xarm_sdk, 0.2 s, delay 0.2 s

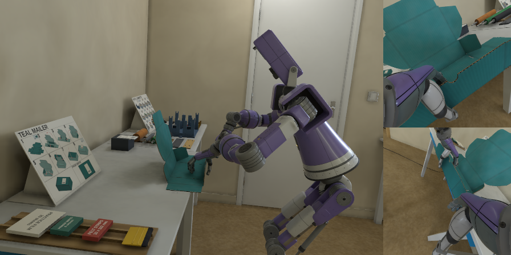R 393 -260 821, -9 -12 -99, 65 75 -15, 96, tips 15 -12 123, 21 106 124, 5 106 125, -13 107 121. L 497 31 794, 9 -14 -99, -99 6 -10, 64, tips 15 -7 124, 21 -82 125, 3 -91 124, -12 -82 122. Base. Camera 348 1611 1314, 13 -97 -19, -99 -14 6
right.set_servo_cartesian([392.9, -260.3, 821.2, -171.4, 0.6, 139.3])
right.set_gripper_position(850)
right.move_thumb(15.2, -12.5, 122.9)
right.move_index(21.3, 105.7, 123.8)
right.move_middle(4.5, 106.2, 125.0)
right.move_ring(-12.8, 107.3, 121.3)
left.set_servo_cartesian([496.6, 31.2, 794.1, -174.2, -7.9, -94.5])
left.set_gripper_position(569)
left.move_thumb(15.0, -7.0, 124.5)
left.move_index(20.7, -81.9, 125.5)
left.move_middle(3.3, -90.6, 124.3)
left.move_ring(-12.3, -81.9, 121.5)
base.move(0.0, 0.0, 0.0)

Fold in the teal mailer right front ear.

right.set_servo_cartesian([442.3, -218.7, 820.3, -171.2, 0.2, 139.3])
right.move_thumb(15.1, -12.3, 122.9)
right.move_middle(4.4, 106.7, 124.7)
right.move_ring(-12.7, 107.9, 121.2)
left.set_servo_cartesian([492.8, 31.3, 785.8, -176.0, -8.2, -94.3])
left.set_gripper_position(540)
left.move_thumb(14.6, -7.5, 124.5)
left.move_index(20.7, -81.7, 125.5)
left.move_middle(3.6, -84.4, 124.8)
left.move_ring(-12.3, -78.4, 121.4)
base.move(0.1, 0.1, 0.0)
